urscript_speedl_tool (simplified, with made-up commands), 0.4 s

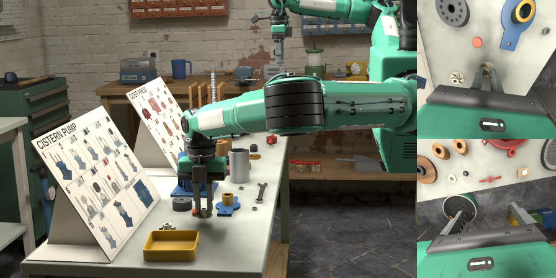R 250 199 2111, 0 100 0, 18 0 98, 110. L -30 476 1334, 0 100 -1, 98 0 -17, 18. Base. Camera 521, -1 23 97, 100 4 0

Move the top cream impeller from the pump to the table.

right: speedl(in_tool([0.000, 0.001, 0.001, 0.00, 0.00, 0.00]), a=5)
right: rq_move(0)
left: speedl(in_tool([0.000, 0.001, 0.040, 0.00, 0.00, 0.00]), a=5)
left: rq_move(181)
set_base([0.000, 0.000, 0.000])
